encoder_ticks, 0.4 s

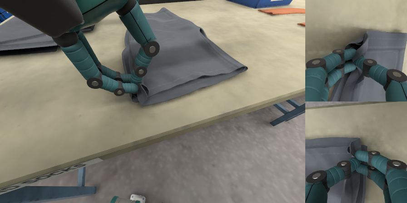R joints 112 11 -86 106 85 -96 -2, 300 72 36, 16 -26 -95, -49 82 -30, 0, tips 0 -3 141, 12 7 144, -12 6 144. L joints 86 57 -67 74 -97 49 -20, 695 202 33, 44 -30 -84, 44 -75 50, 0, tips 0 6 142, 12 -7 144, -12 -7 145. Torso joints 425. Base. Head 12 52. Camera 175 16 151, 60 13 -79, 21 -98 0
3328,2172,1065,3256,3013,957,2028,0,0,-3,141,12,7,144,-12,6,144,3025,2699,1285,2890,943,2611,1816,0,0,6,142,12,-7,144,-12,-7,145,425,0,0,2048,2184,2639

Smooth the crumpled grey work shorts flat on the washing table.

3337,2153,1061,3241,3019,945,2033,0,0,15,129,12,-11,135,-12,-11,135,3017,2708,1292,2898,952,2603,1810,0,0,-17,128,12,12,135,-12,13,135,425,0,0,2048,2184,2638
